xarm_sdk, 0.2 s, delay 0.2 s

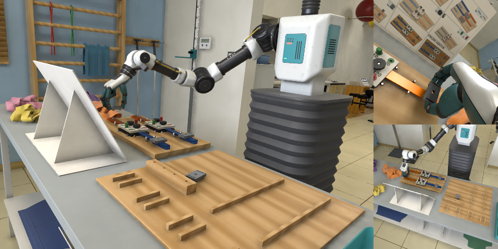R 594 -477 93, 0 0 -100, 100 1 0, 45, tips 16 15 124, 23 76 126, 6 75 125, -10 43 56, -22 42 51. Base. Camera 1083 586 315, -62 -75 -24, -78 63 7
arm.set_servo_cartesian([593.7, -476.8, 92.7, -179.8, 0.0, 90.7])
arm.set_gripper_position(400)
arm.move_thumb(16.4, 15.5, 124.5)
arm.move_index(23.4, 75.8, 125.6)
arm.move_middle(6.4, 75.4, 125.0)
arm.move_ring(-9.8, 42.8, 56.1)
arm.move_little(-21.9, 41.6, 50.8)
base.move(0.0, 0.0, 0.0)

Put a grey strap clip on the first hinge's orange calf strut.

arm.set_servo_cartesian([597.2, -487.4, 62.6, -180.0, 0.3, 91.6])
arm.set_gripper_position(270)
arm.move_thumb(17.3, 30.6, 122.4)
arm.move_index(22.7, 67.7, 124.6)
arm.move_middle(6.2, 67.8, 123.2)
arm.move_ring(-10.0, 42.2, 55.9)
arm.move_little(-21.6, 41.6, 50.7)
base.move(-0.1, 0.0, 0.0)
